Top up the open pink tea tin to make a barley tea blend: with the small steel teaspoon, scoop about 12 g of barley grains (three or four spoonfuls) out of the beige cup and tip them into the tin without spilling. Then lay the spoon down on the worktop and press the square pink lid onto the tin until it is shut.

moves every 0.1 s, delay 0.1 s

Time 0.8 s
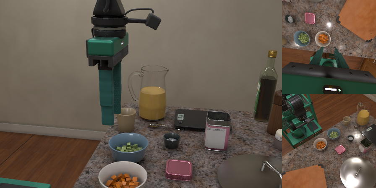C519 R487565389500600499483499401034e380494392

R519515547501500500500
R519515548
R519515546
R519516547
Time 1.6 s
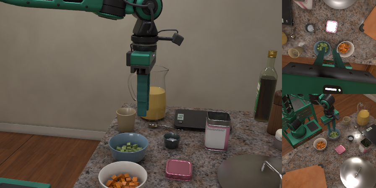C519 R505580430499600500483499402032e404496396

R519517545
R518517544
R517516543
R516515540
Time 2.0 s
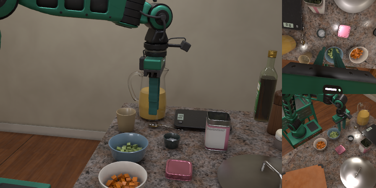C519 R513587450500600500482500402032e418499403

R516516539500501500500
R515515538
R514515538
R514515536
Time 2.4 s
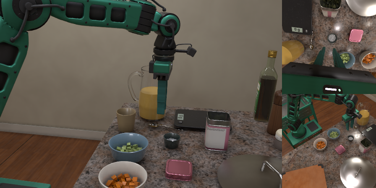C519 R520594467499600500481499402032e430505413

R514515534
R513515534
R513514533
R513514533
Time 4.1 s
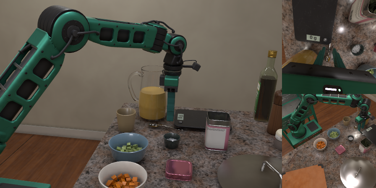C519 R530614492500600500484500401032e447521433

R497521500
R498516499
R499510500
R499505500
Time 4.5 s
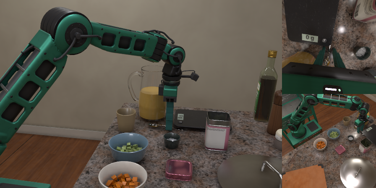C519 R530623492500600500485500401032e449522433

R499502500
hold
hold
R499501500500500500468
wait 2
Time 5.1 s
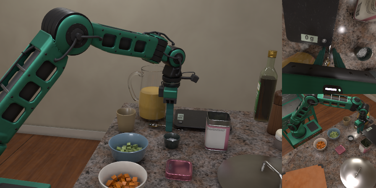C519 R530624492500600500485500401024e450522433

hold
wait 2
R498501500
R495501498
R491501495
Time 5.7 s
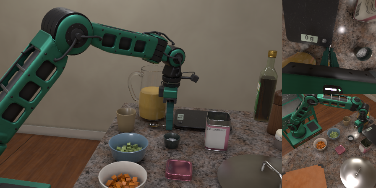C519 R529624492500600500485500401006e449522432

R488500493
R488500491
R489499492
R491499494
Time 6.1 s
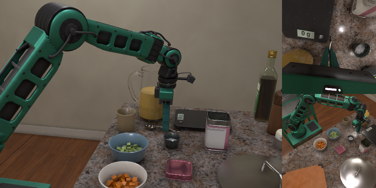C519 R526624489500600500485500401006e447519430

R494499497
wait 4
R498499500
hold
R498498500
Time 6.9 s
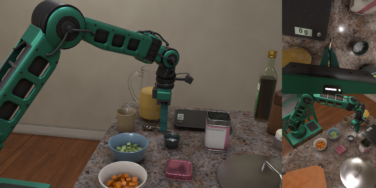C519 R524624487500600500485500401006e446517428

hold
hold
R499499500500500500518
hold
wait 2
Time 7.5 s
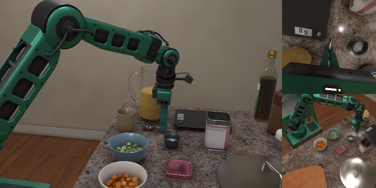C519 R524623487500600500485500401006e446517428

hold
hold
hold
R500500500
R503500500
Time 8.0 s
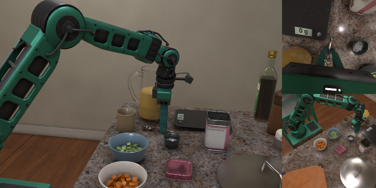C519 R524623487500600500485500401024e446517428

R505500499
R505500499
R503500500
hold
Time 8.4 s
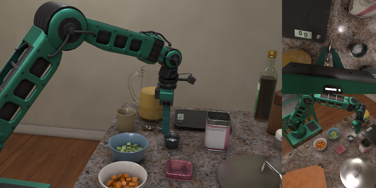C519 R526624487500600500485500401024e447518428

hold
hold
R499500500
R499501500
hold
hold
R499501500500500500476
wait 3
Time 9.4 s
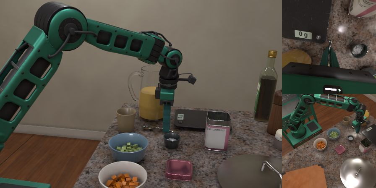C519 R527624487500600500485500401007e447519428

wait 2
R498498500
R498491500
R499480500
R499470501
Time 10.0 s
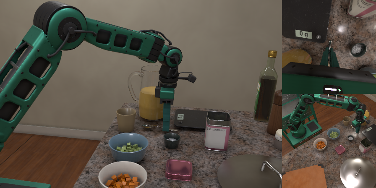C519 R526620487500600500485500401007e446518428

R498462500500501498500
R496459498498502495500
R492460498497503492500
R489465497495505488500
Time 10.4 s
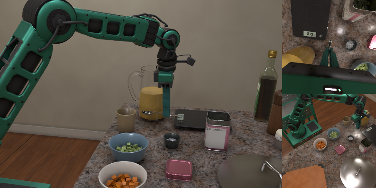C519 R526605486505600499483500401007e441514428

R488471495494507485500
R486475496494507484500
R485479496494507484500
R484481496493507483500
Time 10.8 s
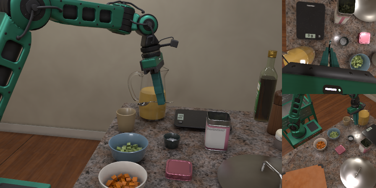C519 R521594484525596491473498404007e424508430

R484485497493507484500
R483488497493507484500
R483490497493507484500
R481491497493507484500
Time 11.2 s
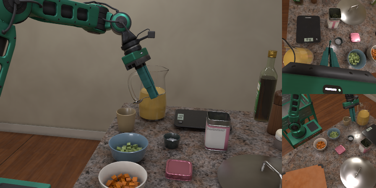C519 R514588483546586479463497407007e411505433

R479494498493507484500
R477496498493507484500
R480497499494506486500
R483498500495505489500e493508518
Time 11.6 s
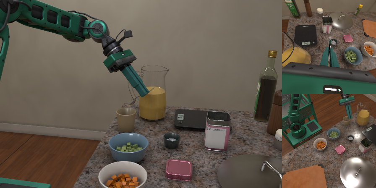C519 R505585482562571467454499411007e403506438

R489499500497503493500e497507514
hold
hold
hold
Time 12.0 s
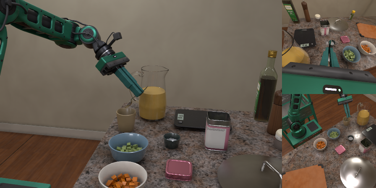C519 R502585481566565462450500413007e398507443

hold
R498499500
R498503500499500498500
R499508501498500496500
R499514501497500495500
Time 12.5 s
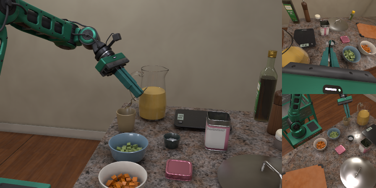C519 R502587481568562461450500413007e398508444

R498518500496500494500
R497519501497500494500
R497518502498500496500
R496514501
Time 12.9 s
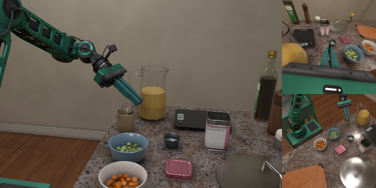C519 R502594482572555459450500413007e398510449

R496513502500500501500
R495512502501500502500
R494511503501500502500
R492507504501500502500
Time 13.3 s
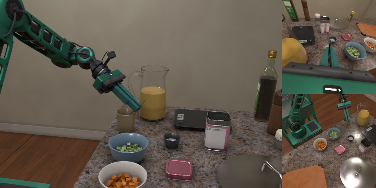C519 R500600482572556459450500413007e399512451

R491504505501500502500
R492501505502500503500
R496500503503500505500
R500499500505500508500
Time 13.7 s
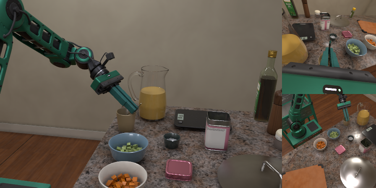C519 R497602484569560460450500413007e399512451

R502500498506500510500
R504501497506500511500
R504501497507500512500
R504500498508500512500
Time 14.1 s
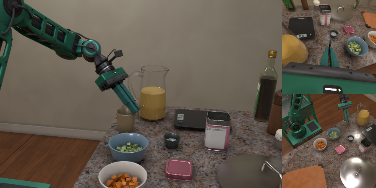C519 R499603483557575467450500413007e403507441

R503500498508500513500
R503500497508500513500
R503501497508500514500
R503500498508499513500
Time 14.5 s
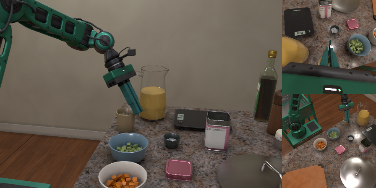C519 R501603482541588476450500414007e408504433

R504500498507499512500
R504500498508500513500
R504501499509500514500
R502500498510500515500
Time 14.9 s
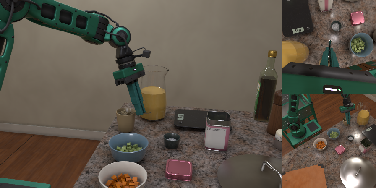C519 R503604481526595485450500413007e412503428

R500501499510500516500
R499501500510500517500
R498502501509500516500
R498501500509500515500
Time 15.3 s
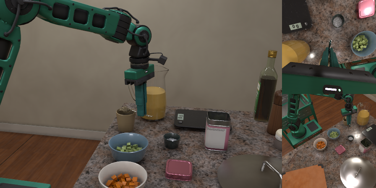C519 R503605481503600498450500413007e421503420

R498501501507500512500
R499501501505500508500
R499500501
hold
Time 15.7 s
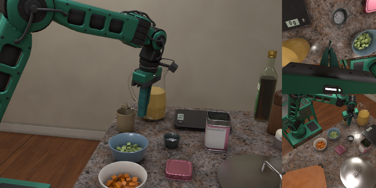C519 R503605481488599507451500413007e432506414

hold
hold
hold
hold
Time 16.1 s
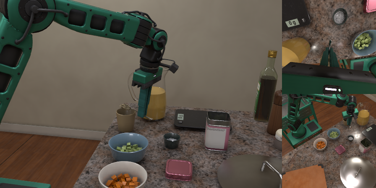C519 R503605481488599507451500413007e433506413

hold
hold
hold
R502497498500502499500
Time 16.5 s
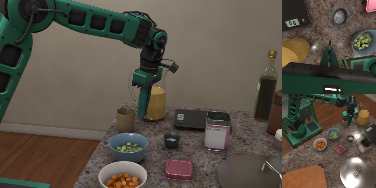C519 R503605481488599507451500413007e433506413

R505495496500503499500
R510493494500505500500
R514492491499506500500
R518490488499508500500
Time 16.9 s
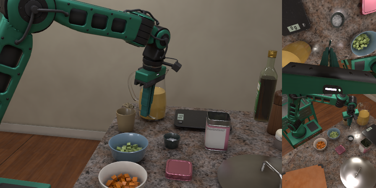C519 R507603478488599508445500416007e433506413

R522488485500510499500
R526487483500512499500
R529486481499513499500
R531487480499514499500
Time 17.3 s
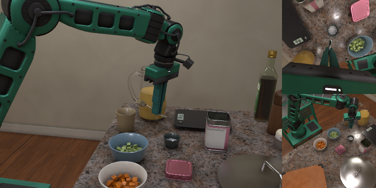C519 R518598472491599509433500426007e436507410

R531489480499514499500
R531491480499515499500
R531493480499515499500
R531493481499515499500
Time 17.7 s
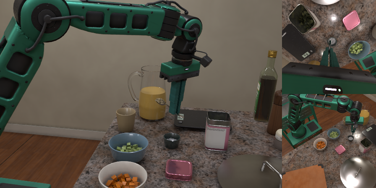C519 R534594462494599509417500445007e444511409

R532494481499515499500
R531496481499514499500
R530496481498515499500
R530497483498515499500
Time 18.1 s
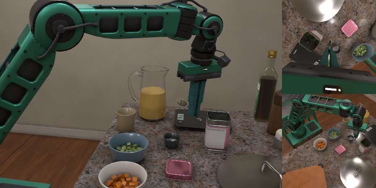C519 R546592454496600509407500463007e450515409

R529498484498514499500
R529500484498514499500
R525500486498513499500
R522500488497511499500
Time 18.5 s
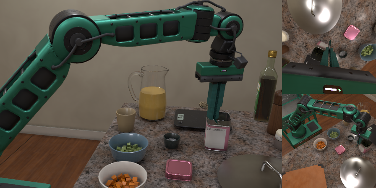C519 R561592446499600506401499486007e461524412

R518500490498509499500
R512500493499507499500
R508499494499505499500
hold
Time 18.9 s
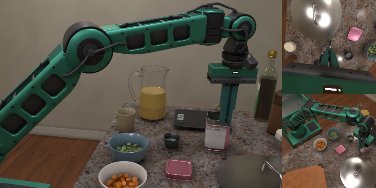C519 R567592443500600504400500496007e466528414

hold
hold
hold
R499499500499500497500
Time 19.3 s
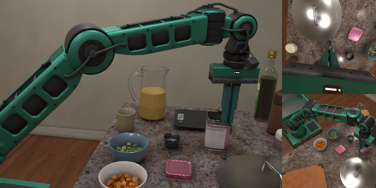C519 R568592443500600503400500498007e466529415

R500499500498500494500
R501498501498500490500
R501498500497500486500
R501497500496500483500
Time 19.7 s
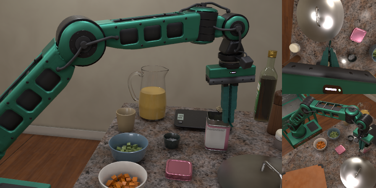C519 R569592443514599500401514497007e458522415

R501497501496500482500
R501497501496501482500e477486508
R501497500496501482500
R500497501496500482500
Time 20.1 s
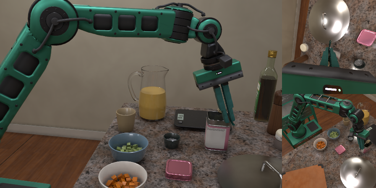C519 R570591443539592495408539497007e442512417

R500497499497500482500
R500497500497500482500
R499497501497500482500
R499497501497500483500
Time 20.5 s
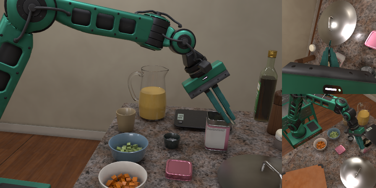C519 R571591443559580491420559495007e433507417

R499497500497500483500
R499497500497500482500
R498496501497500482500
R498496500497500482500
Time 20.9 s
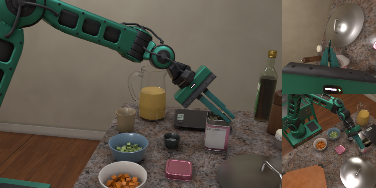C519 R571590442578561488438578492007e427505417

R498497500497500483500
R498497501498500483500
R497497501498500484500
R497497501498500488500
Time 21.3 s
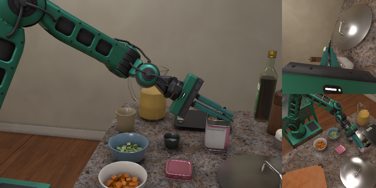C519 R570589443592536487462592488007e426505422

R498498500498501492500
R499499500499501496500
hold
hold
